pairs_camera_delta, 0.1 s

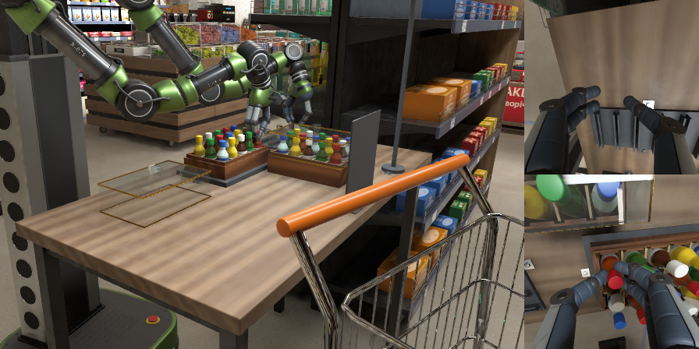R -15 -122 1426, -12 96 24, -53 14 -84, 5, tips 0 -12 145, 12 12 146, -12 10 147. L 124 -202 1755, -15 90 42, 73 38 -57, 32, tips 0 26 145, 12 -24 147, -12 -24 147. Base. Camera 1283, 3 -95 -32

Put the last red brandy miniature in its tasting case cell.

R: position x=+0 y=+3 z=+1 grip=+2 thumb thumb_x=+0 thumb_y=-2 thumb_z=+0 index index_x=+0 index_y=+1 index_z=+0 middle middle_x=+0 middle_y=+1 middle_z=+0 | L: position x=+0 y=+0 z=+0 grip=+1 thumb thumb_x=+0 thumb_y=+0 thumb_z=+0 index index_x=+0 index_y=-1 index_z=+0 middle middle_x=+0 middle_y=+0 middle_z=+0 | base forward=+0 left=+0 turn_left=+0.0
